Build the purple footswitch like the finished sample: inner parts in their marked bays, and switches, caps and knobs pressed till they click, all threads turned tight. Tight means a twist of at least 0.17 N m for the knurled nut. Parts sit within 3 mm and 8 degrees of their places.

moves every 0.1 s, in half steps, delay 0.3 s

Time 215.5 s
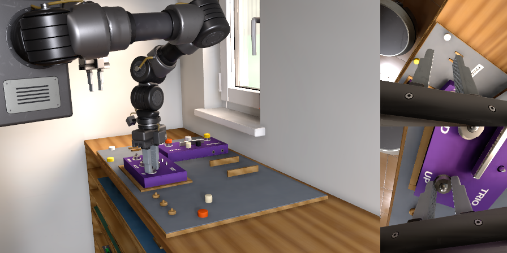C512 R469596533500600500555500584024e511492506 L408546639500600500569500572030e349462645

R500498500500540500500
R500498500500564500500
R500498500500590500500
R500498500500604500500
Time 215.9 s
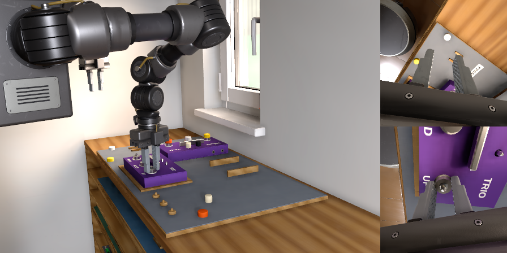C512 R469596533500600500575500566024e511492506 L408546639500600500569500572030e349462645

R500498500500608500500e502504496
R500498500500608500500
R500498500500608500500
R500498500500608500500
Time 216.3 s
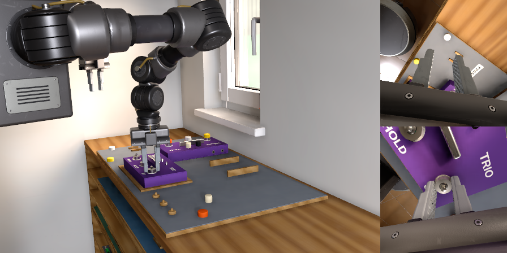C512 R469596533500600500600500509024e512494505 L408546639500600500569500572030e349462645

R500498500500604500500e502504496
R500498500500582500500
R500498500500556500500
R500498500500540500500
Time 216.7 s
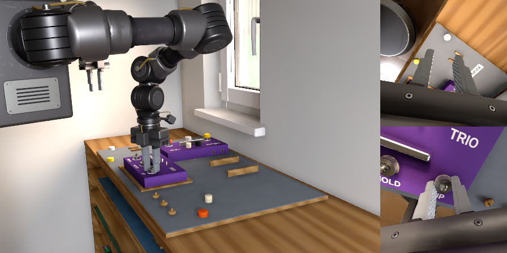C512 R469596533500600500579500438024e512496504 L408546639500600500569500572030e349462645

R500498500500536500500
R500498500500534500500
R500498500500536500500
R500498500500546500500e498496501
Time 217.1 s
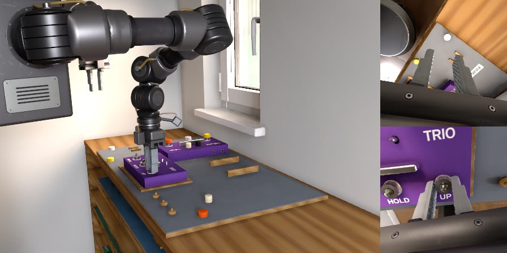C512 R469596533500600500548500412024e513497503 L408546639500600500569500572030e349461645

R500498500500556500500
R500498500500562500500
R500498500500564500500
R499498498500564500500
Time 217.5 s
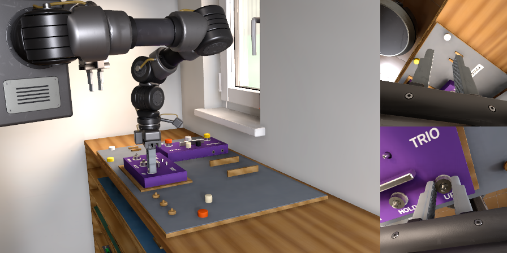C512 R469596533500600500515500401024e513497503 L408547639500600500569500572030e349462645

R499498498499564498500
R499498498499562498500
R500498500500562500500
R500498500500564500500e502500499
